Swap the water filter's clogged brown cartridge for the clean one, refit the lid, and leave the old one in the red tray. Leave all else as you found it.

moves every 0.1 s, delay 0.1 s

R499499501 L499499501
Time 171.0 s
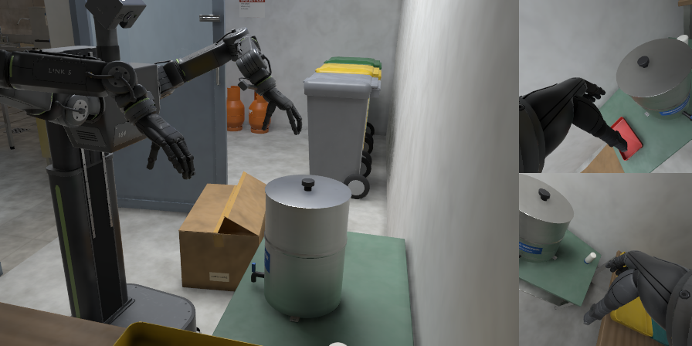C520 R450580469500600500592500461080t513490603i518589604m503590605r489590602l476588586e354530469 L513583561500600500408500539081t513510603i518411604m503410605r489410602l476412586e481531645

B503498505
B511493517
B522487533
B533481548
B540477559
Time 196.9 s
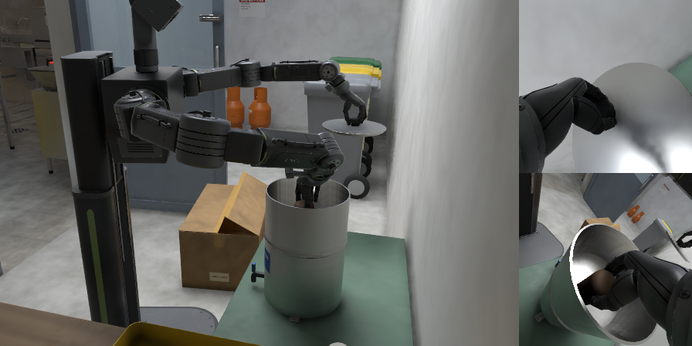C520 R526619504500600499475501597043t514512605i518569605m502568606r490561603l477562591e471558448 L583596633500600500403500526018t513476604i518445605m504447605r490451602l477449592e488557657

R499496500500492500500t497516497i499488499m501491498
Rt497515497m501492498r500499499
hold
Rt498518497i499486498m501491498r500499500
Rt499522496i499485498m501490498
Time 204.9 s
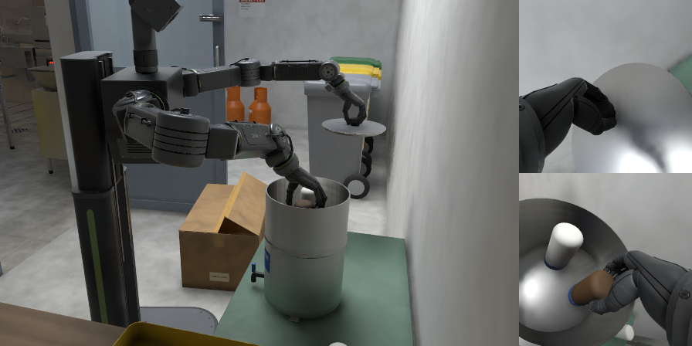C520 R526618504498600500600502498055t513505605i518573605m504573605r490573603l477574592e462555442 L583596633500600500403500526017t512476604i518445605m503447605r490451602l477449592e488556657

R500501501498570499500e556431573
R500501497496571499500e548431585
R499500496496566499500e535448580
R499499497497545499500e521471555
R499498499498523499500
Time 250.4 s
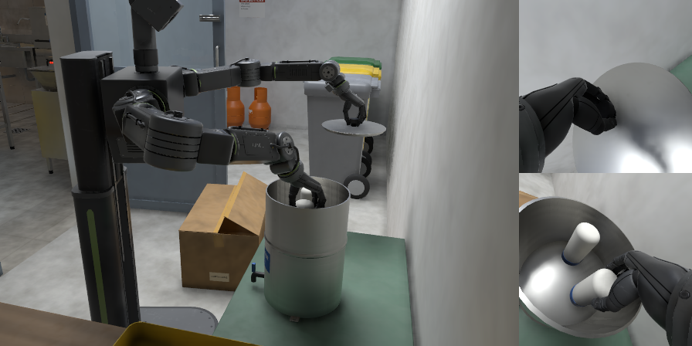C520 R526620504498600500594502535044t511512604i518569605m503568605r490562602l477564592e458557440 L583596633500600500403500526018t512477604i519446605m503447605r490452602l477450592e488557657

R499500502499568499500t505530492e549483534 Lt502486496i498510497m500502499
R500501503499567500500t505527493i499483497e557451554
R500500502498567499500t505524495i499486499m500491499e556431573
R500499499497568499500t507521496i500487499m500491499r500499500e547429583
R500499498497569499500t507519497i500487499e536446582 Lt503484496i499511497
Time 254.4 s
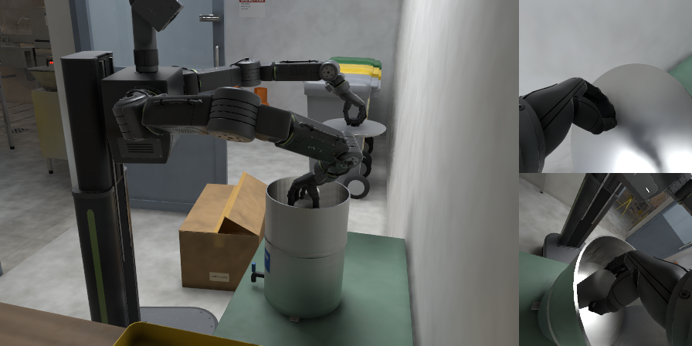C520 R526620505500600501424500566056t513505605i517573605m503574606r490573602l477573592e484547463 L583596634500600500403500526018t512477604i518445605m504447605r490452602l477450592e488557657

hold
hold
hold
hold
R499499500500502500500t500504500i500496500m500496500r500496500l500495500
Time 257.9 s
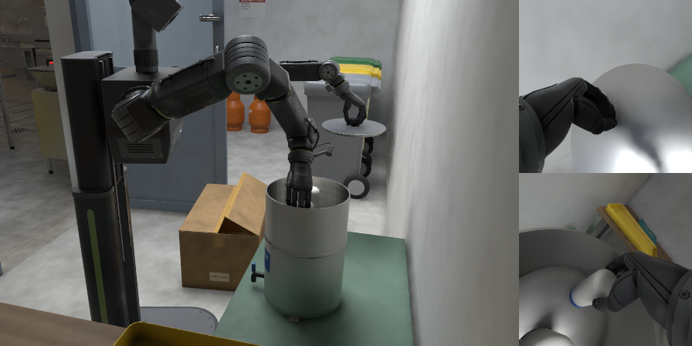C520 R526620504500600500490500400044t510512604i518569605m503568606r490560602l477562592e489529485 L583596634500600500403500526018t512477604i518445605m504447605r490452602l477450592e488557657

hold
R500499500500499500500t503515498i500491499m501494499
R500498499500496500500t500503500i500498500m501498500r500500499e500495506
R500497499500491500500t500499500i500501500m500501500r500501500l500501500e498491506
R499496499499482500500t500498500i500501500m500501500r500502500l500502500
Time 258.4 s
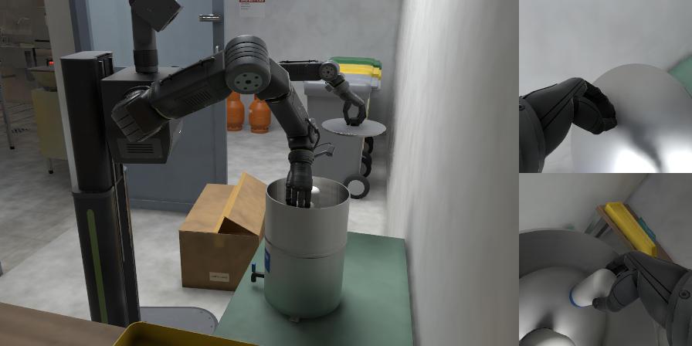C520 R526620505500600500491500400045t510511604i517570605m503569606r489560602l477562592e489528486 L583596634500600500403500526018t512477604i518445605m504447605r490452602l477450592e488557657

R499495499499470500500t500498500i500502500m500502500r500503500l500503500
R499496499500453500500t500498500i500502500m500502500r500503500l500503500e487494477 Li500511497m500502500
R499497499500440500500t500495500i500504500m500504500r500508500l500508500e482501459
R498499499500433500500t502496500i500502500m501503500r500510500e476510444
R498499499501430500500t502498500i501500500m501501499l500505500e469525430
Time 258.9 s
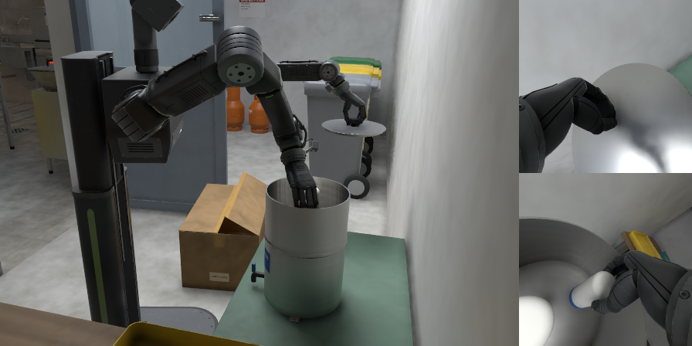C520 R527619505500600500543500410052t510507604i517573605m502572606r489565602l477568592e485524479 L583596634500600499403500526018t512477604i518445605m503447605r490452602l477450592e488557657

R497500500501430500500t502500500i500499500e460544419
R498500500501430500500i500499500e452558419 Lt501488496i499510497m500501499
R498500498501430499500t501500500l500501500e449563433 Lt501488497
R499499496500431499500e453552451
R499499496501436498500l500501500e467531472 Lt502485496i499510497m500502500
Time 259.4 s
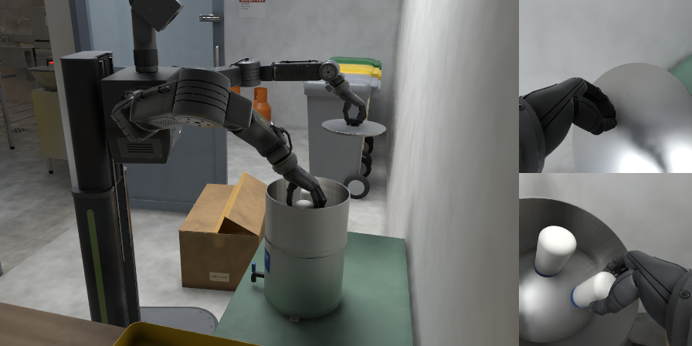C520 R526619505498600500600502495055t512505604i518573605m503573605r489573602l477573592e467542448 L583596633500600500403500526018t512477604i519446605m503447605r490452602l477450592e488557657

R500498498502442498500l500502500e482520486 Lt503483495i499511497m500503500
R501498499502445499500e495520494 Lt503482495
R501498499502445499500 Lt503483495m500503499
R500499499502443500500 Lt502485496m500502499
R499499500502438500500 Lt502487496i499511497
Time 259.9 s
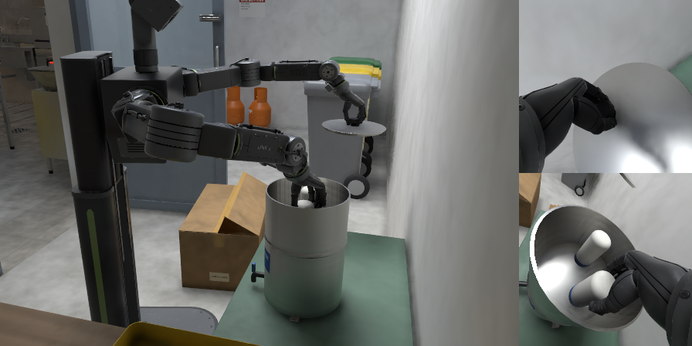C520 R526619504499600498564502577055t512505604i518573605m503573605r489573602l477575592e458554440 L583596634500600500403500526018t512477604i519445605m503447606r490452602l477450592e488557657

R499499501502434500500 Lt502488497i499510497m500501499
R499499502502431501500 Lt502489497i499509497
R499499502502431501500e546503536
R498501503502436501500e546488542 Lt502488497i499510498
R498502504501442501500e545462553 Lt502485496i499512497m500503500
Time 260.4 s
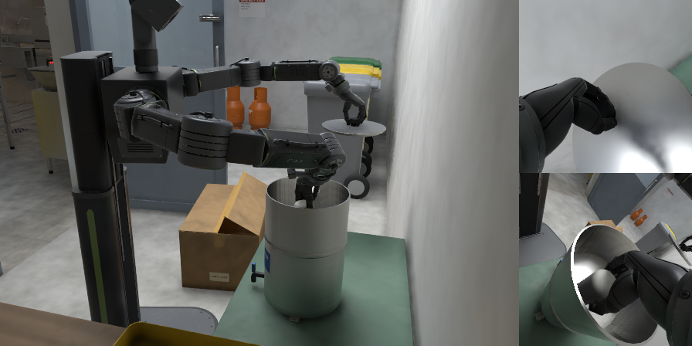C520 R527619504501600499470501595055t512505604i518573605m503573605r489573602l477575592e472559449 L583596633500600500403500526018t512477604i519445605m503447605r490452602l477450592e488557657

R498501501500454501500e539449558 Lt502483495i499513496m500503499
R500498498499473500500 Lt502484495
R500497497499489500500e512480524 Lt502486496i498511497
Lm500501499
Lt502487496i499510497
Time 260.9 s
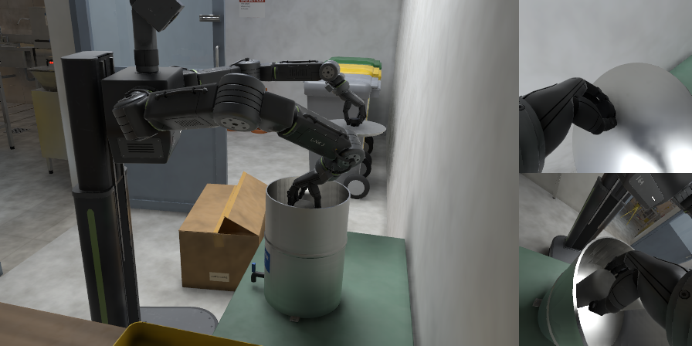C520 R527620505500600501421500561055t512505604i518573605m503573605r489573602l477575592e486544466 L583596634500600499403500526018t512477604i519445605m503447605r490452602l477450592e488557657

hold
hold
R499499500499502500500t500502500i500498500m500498500r500498500l499499500 Lt502484496i499512497m501502500
R499499500500503500500t500506500i500495500m500495500r500495500l499496500e499505497 Lt502483495i499512496m501503499
R498499500500505500500i500495500r500495500l500497500e499507495
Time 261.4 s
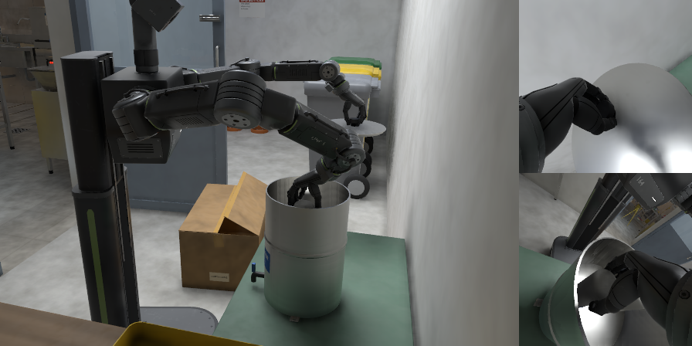C520 R527620504500600500421500561054t512505604i517573605m503573605r489573602l477574592e486543467 L583596634500600500403500526018t513477604i518445605m503447605r490452602l477450592e488557657

R498500499500506500500t500505500i500495500m500495500r500495500l500499499e497508493 Lt502485495m500503499
R498500499500510500500t500501500i500499500m500498500r500495500l499501498 Lt502485496i499512497
R499500500500514499500t502518498i500492500m500497500l499498498e493511486
R499500500500524499500t504534491i500483497m500492498e486515477
R498500499500534500500t506545482i499476494m500488497e479521469
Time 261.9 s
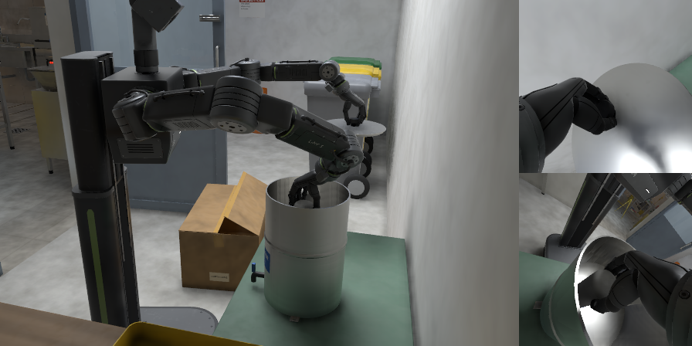C520 R527620505500600500429500570046t512510604i518569605m503568605r489565602l477568592e484546463 L583596634500600500403500526018t513477604i518445605m503447605r490452602l477450592e488557657

R498500499500547500500t506543484e469524462 Lt502486496i499511496m500502499
R498500500500557500500t506540485m500488497r500497500l500497500e461520460 Lt502488497i499510497
R498499500500564499500t506534489i499479496m501489498e458514463
R498500500501566499500t505527493i499483498m501492499r500498500 Lt502487496i499511497
R498500501501563499500t504519497i499487499m501494500e465501477 Lt502486496
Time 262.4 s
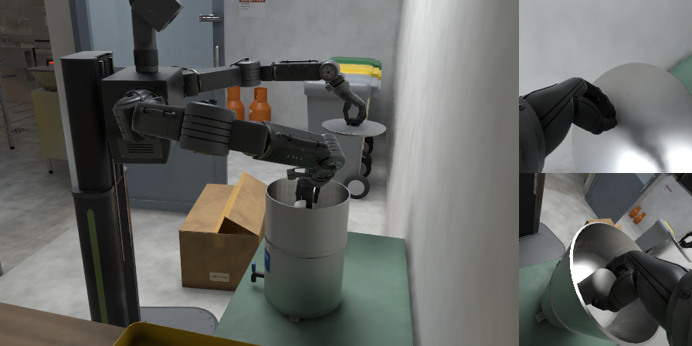C520 R527620504499600498493502600043t511513604i518569605m503567605r489562602l477564591e470553447 L583596633500600500403500526018t513477604i518445605m503447605r490452602l477450592e488557657

R498500501501558499500t503514498i499490499m501495500 Lt502485496
R497500502501554499500t502510499i499492500m500496500e482500490 Lt502484495i499512496
R497500502501553499500t502509499i499493499m500497499e488508493
R498500502500554499500t502512498i499491499m500496499e496515496
R498500501500558499500t504520497i500488499m501494499 Lt502484495m501503499
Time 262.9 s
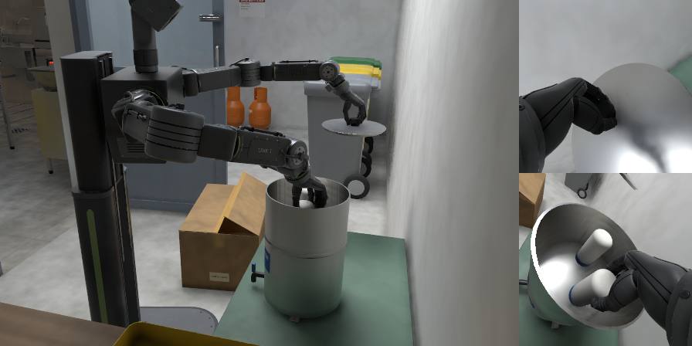C520 R526620504499600499574502567045t511511604i517569605m503568605r489562602l477563591e458554440 L583596633500600500403500526018t513477604i518445605m503447605r490452602l477450592e488557657

R499500501500563498500t505529493i500483498m501491499 Lt502483495i499513496
R500500502500566498500t506533491i499480497m501490498e537497522
R500500502500567498500t506532491e548487533
R500500504500567499500t506531492i499481497e556461550
R500500503499567500500t506528493i500483497m501491498e557437570
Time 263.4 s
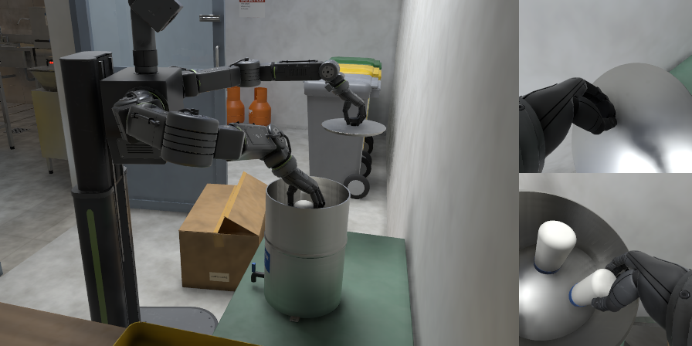C520 R526620504499600501598501479043t511512604i517569605m503567605r489562602l477563591e467555445 L583596633500600500403500526018t513476604i519445605m504447605r490452602l477450592e488557657

R500500500497567500500t507524495i500485498m501492499e550430582
R500499499497568500500t508521496i499487498m501493499e539444584
R501499499497568500500t507519497i499488499e528461576 Lt502484495m500503499
R501499500498564500500t506518497e521478564
R501499500499545499500t505517497
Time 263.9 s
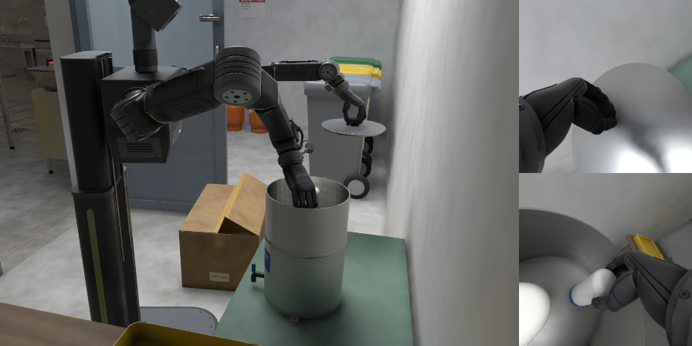C520 R526620504499600501532501405044t512512604i517569605m503568605r489562602l477563591e486531475 L583596634500600499403500526018t513476604i519445605m504447605r490452602l477450592e488557657

Rt505519496i499487498
Rt506523495i499484498m501492499
Rt506527494i500482498m501491499
Rt506528493i500482497m501490498
Rt504522496i500486499m501493499e501499505
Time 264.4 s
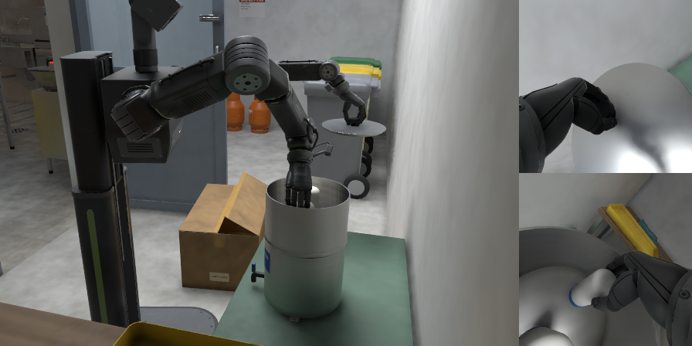C520 R526620505500600500493500400044t512512604i517569605m503568605r489562602l477563591e489529484 L583596634500600500403500526018t513476604i519445605m504447605r490452602l477450592e488557657

R501498499500497500500t501507499i499495499m500498499
R501497499500492500500t500499500i499500500m500501500r500501500l500501500e498492507
R501496499499483500500t500498500i500501500m500501500r500502500l500502500
R500495499499473500500t501498500i500502500m500502500r500503500l500503500
R499496499500459500500t501498500i500502500m500502500r500503500l500503500e488493481
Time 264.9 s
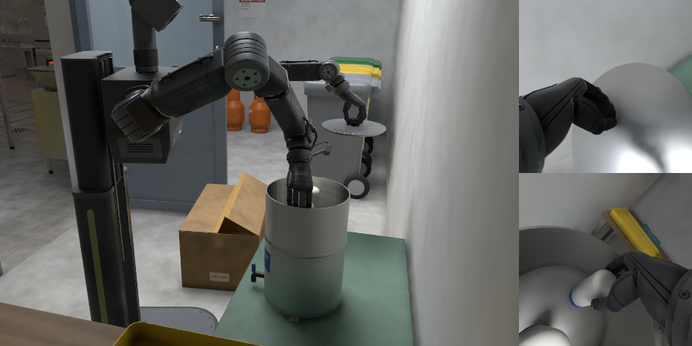C520 R527620505500600500502500400048t511510604i517571605m502570605r489563602l477564591e488526486 L583596634500600500403500526018t513476604i519445605m504447605r490452602l477450592e488557657

R498497498500446500500t500495500i500504500m501504500r500506500l500506500e484499465
R498499499500438500500t500496500i501502500m501503500r500509500l500509500e479507451
R498499499500435500500i501500500m501501500e474517441
R498500500501435500500e466530431
R498500500501435500500e459544426
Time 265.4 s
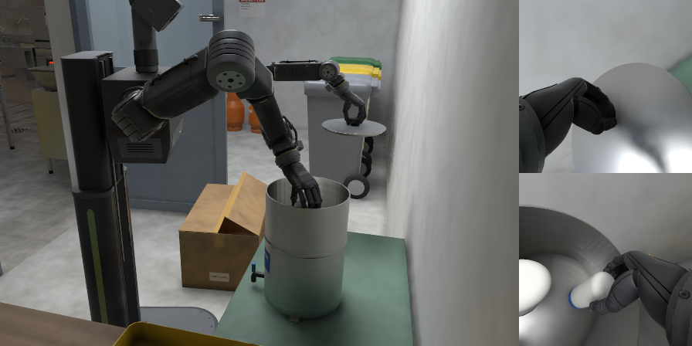C520 R527619504499600500573500432056t512505604i517574605m503574605r489572602l477575592e480526470 L583596634500600499403500526018t513476604i519445605m504447605r490452602l477450592e488557657

R498500499501435500500e453553430
R498499498501435499500e453553443
R498499497501438499500t500501500e461544461
R499499497501442499500e474532477
R500499498501445499500e485525487
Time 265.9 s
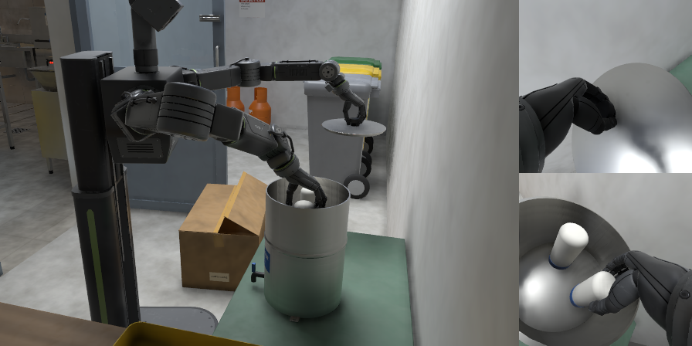C520 R526619505498600499597502524055t512505604i518573605m503573605r489573602l477575591e461546443 L583596633500600500403500526018t513476604i519445605m504447605r490452602l477450592e488557657

R501499499502446499500e496524494
R501500499502445499500
R500501500502441500500
R500501501503444500500
R499500502503462500500
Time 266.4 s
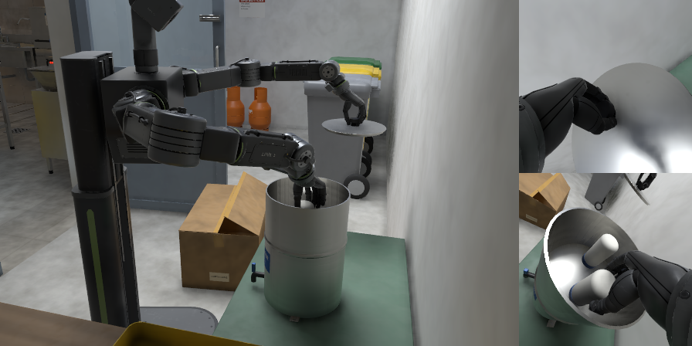C520 R526619504500600497545503589055t512506604i518573605m503573605r489573602l477575591e460556441 L583596633500600500403500526018t513476604i519445605m504447605r490452602l477450592e488557657

R499499502502482500500
hold
hold
hold
hold
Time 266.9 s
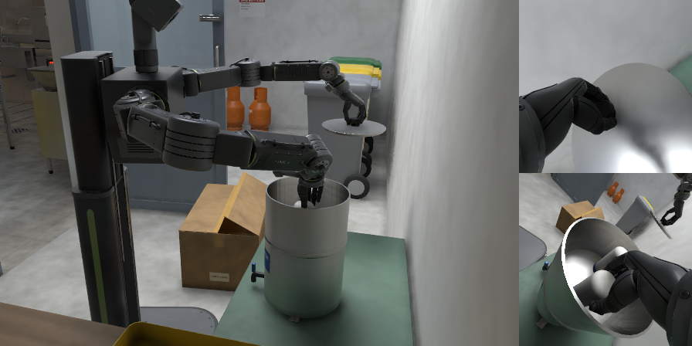C520 R526620504500600500512500599055t512506604i518573605m503573605r489573602l477575591e465558443 L583596633500600500403500526018t513476604i519445605m504447605r490452602l477450592e488557657

hold
hold
R498499500500502500500t500504500i500496500m500496500r500496500l500495500
R499500500500503500500t500505500i500495500m500495500r500495500l500494500
R499500500500505500500t500505500i500495500m500495500r500495500
R499499500500506500500t501500500i500495500m500495500r500495500l500496500
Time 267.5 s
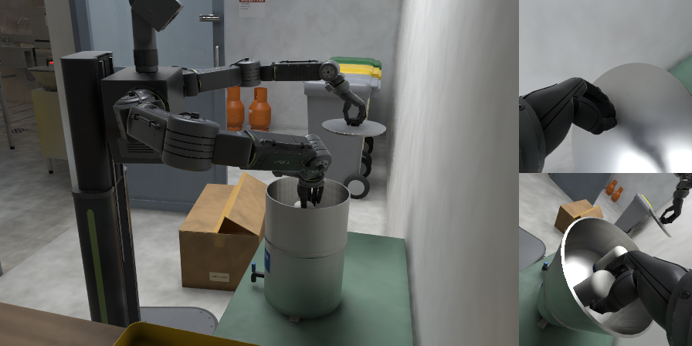C520 R526620504500600500515500599048t512508604i518569605m503569605r489569602l477570592e464558443 L583596633500600500403500526018t513476604i519445605m504447605r490452602l477450592e488557657

R499499500500510500500t501508500m500498500r500495500l500496500
R499499500500514500500t502526495i499488498m500494498
R499500499500524499500t504542487i499480496m500490497
R498500499500533499500t505545484i499477495m500488497
R498500500500544500500t505542484i499475494m500486497r500498500l500499500
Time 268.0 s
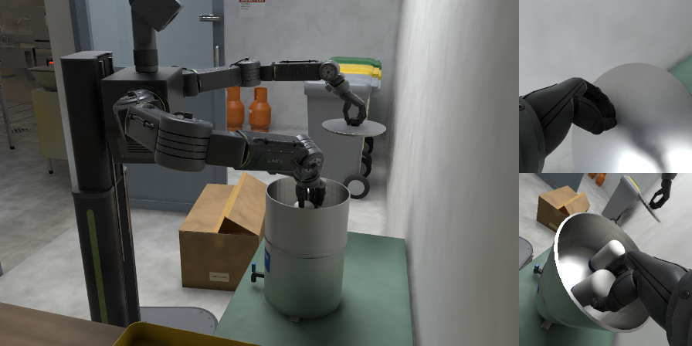C520 R526620504500600499538501593043t512512604i518568605m503567605r489564602l477566592e462557441 L583596633500600500403500526018t513476604i519445605m504447605r490452602l477450592e488557657

R498500501500551500500t504536488i499478495m501487497r500497500l500497500e488498494
R499500501500558500500t503529492i499481497m501489498e495507497
R499500501500563499500t502522495i499485498m501492498
R500500501500567499500t503516498i499489499m500493499
R500500501500568498500t503511498i499491499m500495499e534499519
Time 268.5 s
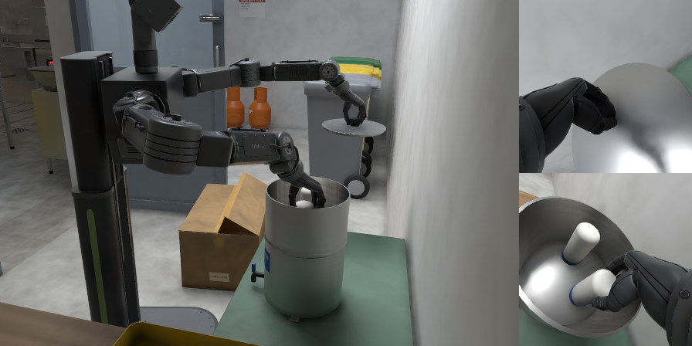C520 R526620504498600499594502534044t511512604i518569605m503568605r489561602l477563592e457558439 L583596633500600500403500526018t513476604i519445605m504447605r490452602l477450592e488557657

R500500501500568498500t503508499i499493499e545490529
R499501502500566499500t502510499i499492499e554464545
R499500501499551499500t503517498i499490499m501494499e545456544
R499498499498529500500t505526495i500485498m501491499
Rt507532492i500481497m501489498r500496499
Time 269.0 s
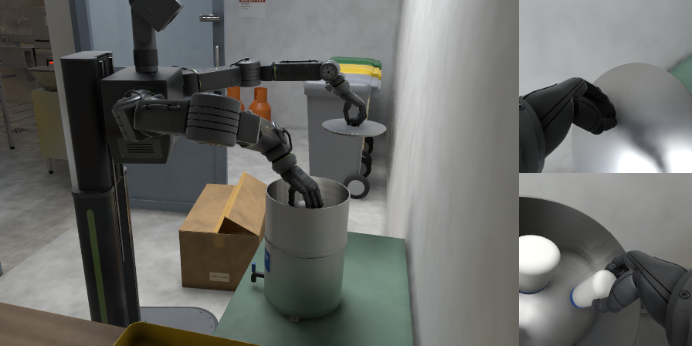C520 R526620504501600502584500445045t510510604i517568605m503568605r489561602l477563592e474549451 L583596633500600500403500526018t513476604i519445605m504447605r490452602l477450592e488557657

R499499499i499482497
Rt506530493i499483497
Rt505526494i499485498m500491498r500499500
R499499500499498500500t501512498i500493499m500496499e501496502
R499498500499494500500t499500500i501500500m500501500r500501500e499492502
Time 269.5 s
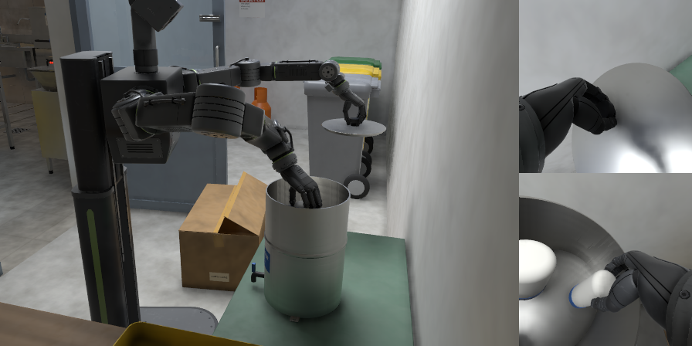C520 R526620504500600501581500441044t512511604i518568605m503567605r489559602l477563592e477546455 L583596633500600500403500526018t513476604i519445605m504447605r490452602l477450592e488557657

R499496500499486500500t499499500i500501500r500502500l500501500
R499495500499477501500t500499500i500502500m500502500r500503500l500502500
R498496500500465501500t500499500i500502500m500502500r500503500l500503500
R498498500500454501500t500497500i500504500m500504500r500504500l500505500e466524467
R498499499501446500500t500496500r500510500l500511500e460534465
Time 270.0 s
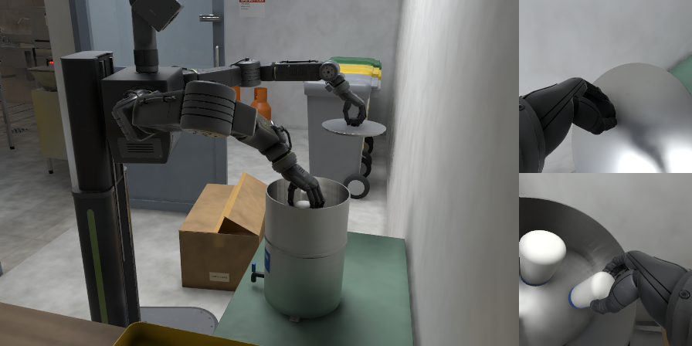C520 R527619505499600500596501471050t511507604i518570605m503570605r489562602l477565592e472545451 L583596634500600499403500526018t513476604i519445605m504447605r490452602l477450592e488557657

R499500497501443500500t501498500r500510500l500509500
R499499497501442499500m501501500l500504500e471517481
R499499498501442499500l500501500e483511490 Lm500504498
R500499499501442499500r500502500
R500500499502442499500
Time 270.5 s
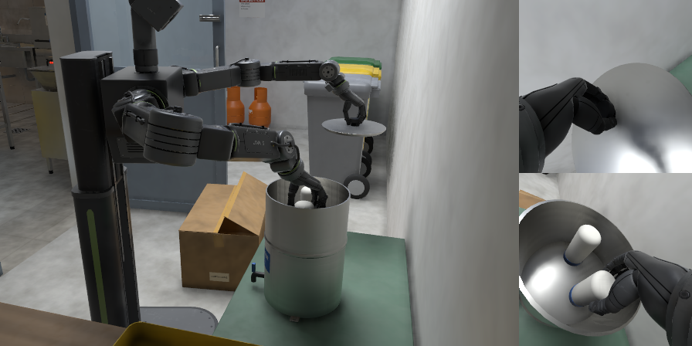C520 R526619504499600498583502555055t512505604i518573605m504573605r489573602l477575592e457554440 L583596633500600500403500526018t513476604i518445605m504447605r490452602l477450592e488556657

R501500500502442500500
R500502501502442500500t500501500
R499501502502455500500
R499500502502475500500
R498499501
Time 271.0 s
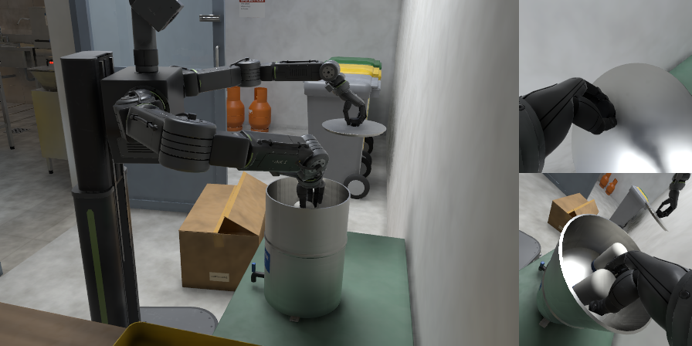C520 R527620504500600499518501598055t512505604i518573605m504573605r489574602l477575592e463558442 L583596633500600500403500526018t513476604i518445605m503447605r490452602l477450592e488557657

hold
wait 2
Ri499500500
hold
Rt500504500i500496500m500496500r500496500l500496500
R499499500500502500500t500510500i500490500m500490500r500490500l500491500
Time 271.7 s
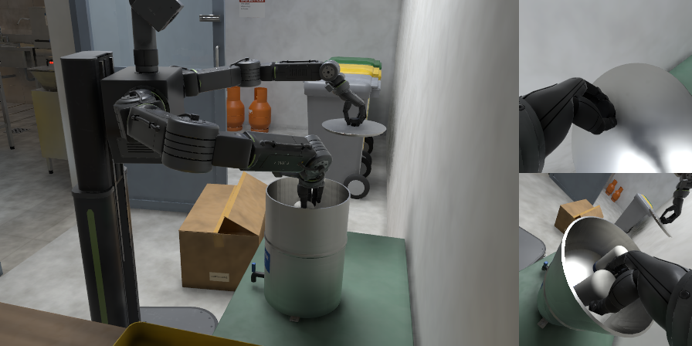C520 R526620504500600500514500599054t512506604i517573605m504573605r489574602l477575592e464559443 L583596633500600500403500526018t513476604i518445605m503447605r490452602l477450592e488557657

R499499500500504500500t501508500i500496500m500498500r500493500l500494500
R499499500500505500500t502522497i500490499m500496499r500496500l500497500
R499499500500507500500t504538489i499482497m500492498
R498499500501510500500t505544484i499476495m500488497
R498499501500516500500
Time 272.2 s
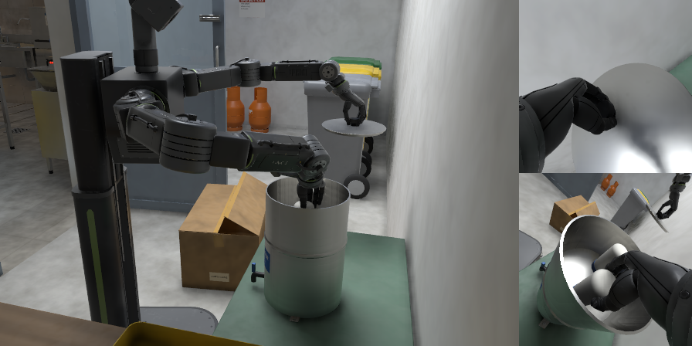C520 R526620504500600500521500598044t512512604i518569605m504568605r489566602l477567592e463559442 L583596633500600500403500526018t513476604i518445605m503447605r490452602l477450592e488557657

R499499501500526500500t506544482i499472493m500485496r500496500l500496500
R499500501500534500500t506543482e488491494
R499500501500540499500t505541484i499473494
R499500501500542499500t505537486i499477495m501487497
R499500502500543500500t504533489i498479496m501488497
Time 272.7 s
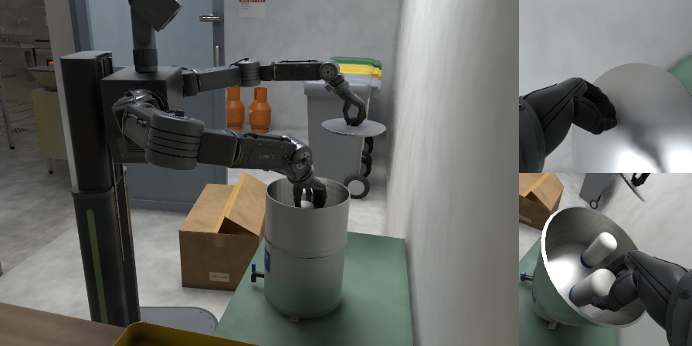C520 R526620504499600499563501578043t512513605i519569605m503568605r489562602l477564592e458556440 L583596633500600500403500526018t513476604i518445605m503447605r490452602l477450592e488557657

R499500502500541499500t504530491i498481497m501489498
R500499502500537499500t504528493m500490498
R500499501500532499500t504528493i499482497m500491498
R500499501500529499500t504527493i499483497
R500500501500528499500
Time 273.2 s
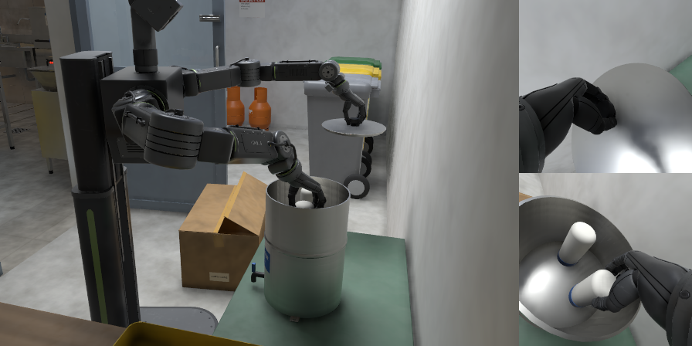C520 R526620504500600500595500532044t510511604i518568605m503568605r489562602l477564592e458556440 L583596633500600500403500526018t513476604i518445605m503447605r490452602l477450592e488557657

R500500500500528500500t507529492e516497509
R500499500500528500500t509533491i499482497m500490498
R500499500499528500500t510535490i498481496
R500499499499528500500
R500499499499529500500t512535490
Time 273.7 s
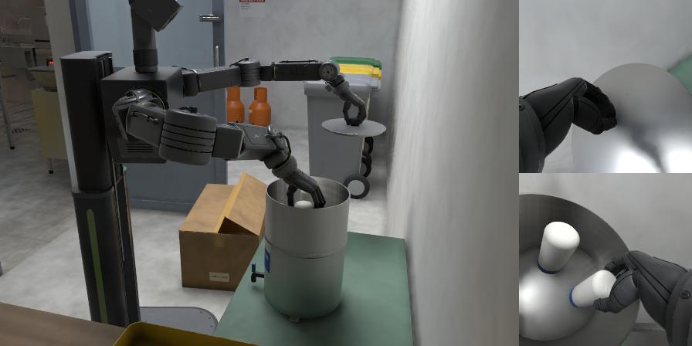C520 R526620505500600501600500490043t507511604i519567605m503568605r489562602l477564592e464555443 L583596634500600500403500526018t513476604i518445605m503447605r490452602l477450592e488557657

R500499499499527500500e523492518
R499499499499522500500t515533491i497482497
R499499499500500500500t519531492i497484497
Rt520531492m500491498
R499499501t521531492i497483497
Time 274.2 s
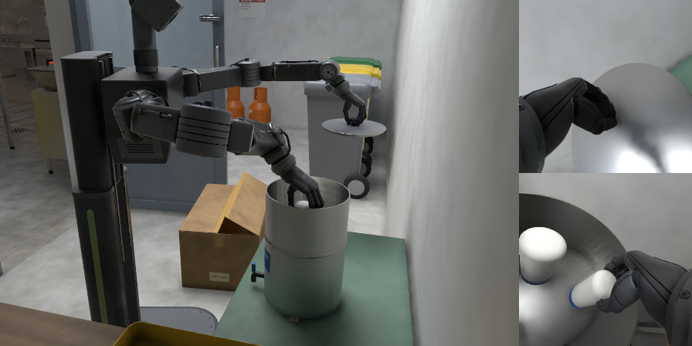C520 R526620504500600501595500468042t505512604i519567605m503567605r489562602l477564592e470554447 L583596633500600500403500526018t513476604i518445605m503447605r490452602l477450592e488557657

hold
hold
Rt516531492
Rt509515498i499492499m500496499
R499498502t500499500i501500500m501500500
R499497502i500501500m500501500r500501500l500501500
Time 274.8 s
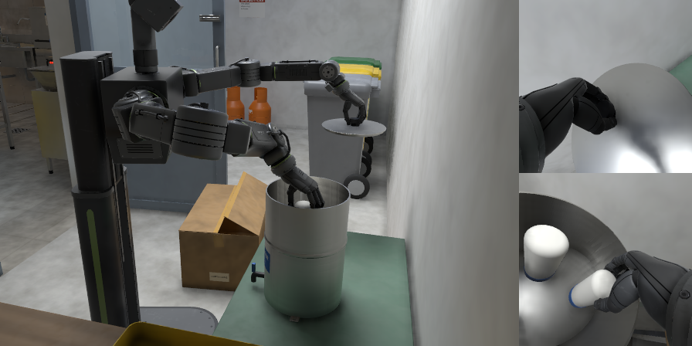C520 R526620504500600501596500471044t506511604i519568605m503567605r489562602l477564592e468554446 L583596633500600500403500526018t513476604i518445605m503447605r490452602l477450592e488557657

R499496501t501499500i500502500m500501500r500502500l500502500 L497498498
R499494501t501499500i500502500m500502500r500503500l500503500 L491498486
R499490500t501498500i500503500m500503500r500504500l500504500 L484498470500501500500
R499479500t503492500i499506500m500507500r500510500l500507500 L477498452
R499467499499500500500t505494500i499504500m500505500l500506500e496482500 L472498440500501500500
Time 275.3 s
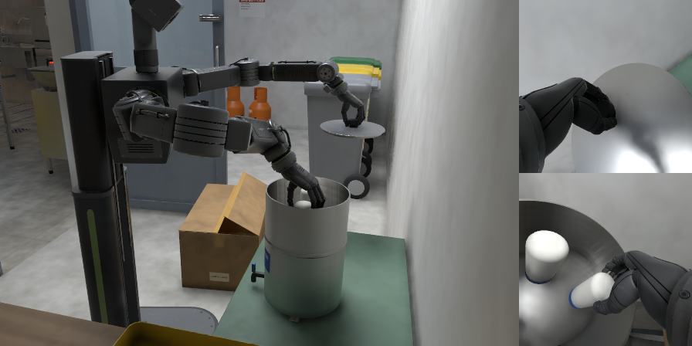C520 R526617505500600501596500470051t507508604i519572605m503571605r489566602l477568592e469553446 L580596627500600500404500526018t513476604i518445605m503447605r490452602l477450592e487556658

R500454496t505498500i499501500m501501500l500504500e492471501 L469497432500501500500
R503448490t503502500i500498500e487468499 L467497430500502500500e506490490
R512456474l500502500e480481492 L467498429e510491484
R521469456i500499500m500499500e477496487 L467498429499502500500e512491479
R528481442500501500500 L467499428e515493474
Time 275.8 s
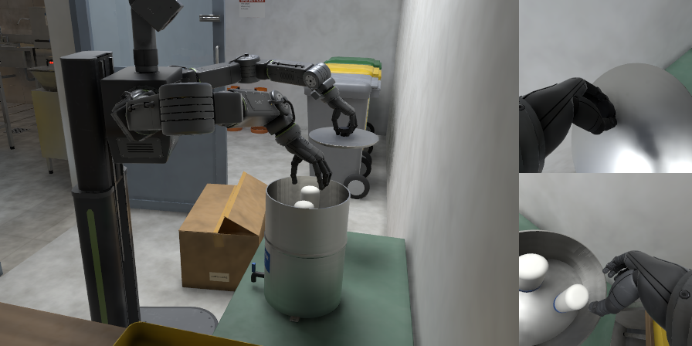C520 R529599499500600500596500471056t512505604i518573605m504574605r489573602l477574592e463543445 L566596597501600500404501528018t513476604i518445605m503447605r490452602l477450592e488553657

R531485437 L467499428500502501500e516494470
R531487438 L467498429500502501500e518493463
R529488441 L467498430e517493460
R524490450 L467498431499502500500e516494457
R518492460 L467499431e515495452
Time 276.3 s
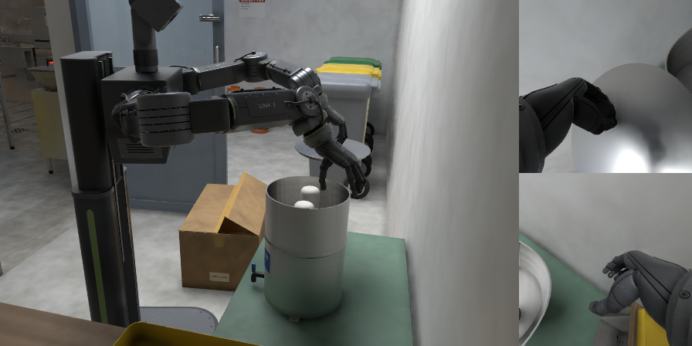C520 R543592472499600501595501470056t512505604i518573605m503573605r489574602l477575592e455546440 L552596565500600500405500530018t513476604i518445605m503447605r490452602l477450592e494549643

R511495476 L467498431499502500500e513496448
L467498431500502500500e510496445
L467498431500502500500e506492440
Re502503500 L468499432e500486438
L471503438499502500500
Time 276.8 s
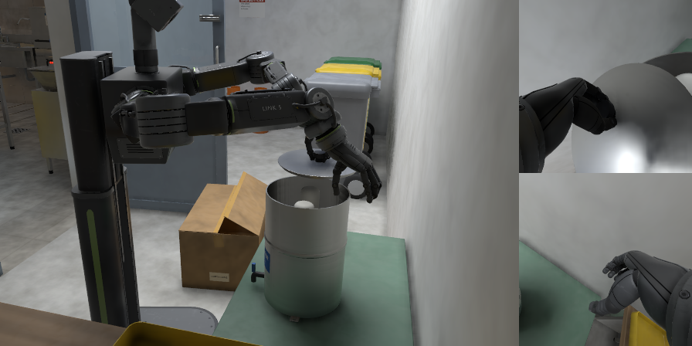C520 R547591464500600500595500470056t512505604i518573605m503573605r489574602l477575592e454547440 L537596534500600500406500533018t513476604i518445605m503447605r490452602l477450592e499547619

L475508449
L483516468
L491521485e502522484
L497516497e503520495
L499508501
